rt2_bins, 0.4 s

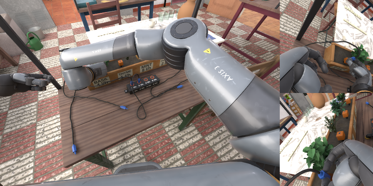R 609 181 935, 72 48 -50, 42 -87 -25, 4, tips 15 28 110, 24 52 108, 6 45 63, -14 43 57. L 450 295 1008, 17 -91 -38, -71 -38 60, 13, tips 17 -26 108, 26 -67 108, 6 -44 75, -13 -40 66. Base. Camera 122 -7 1331, 60 -6 -80, -10 -100 0

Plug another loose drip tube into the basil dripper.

0 129 127 118 127 129 128 255 129 129 125 128 130 133 128 128 128 128 128 128 128 128 128 128 128 128 219 128 128 128 128 128 128 128 128 128 128 128 128 128 128 128
